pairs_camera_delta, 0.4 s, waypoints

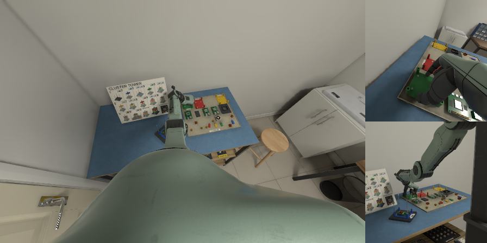R 40 -171 1096, -7 21 97, 98 -17 11, 39, tips 20 16 149, 20 96 150, 8 52 78, -13 50 70. Base. Camera 870, 0 -53 -85

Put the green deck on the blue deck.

position x=-9 y=-16 z=-58 rotation rx=+0.1 ry=-1.2 rz=-2.0 grip=-15 thumb thumb_x=+0 thumb_y=+16 thumb_z=-2 index index_x=+1 index_y=-16 index_z=-2 middle middle_x=+0 middle_y=+1 middle_z=-2 ring ring_x=+0 ring_y=+1 ring_z=-2 | base forward=+0 left=+0 turn_left=+0.0
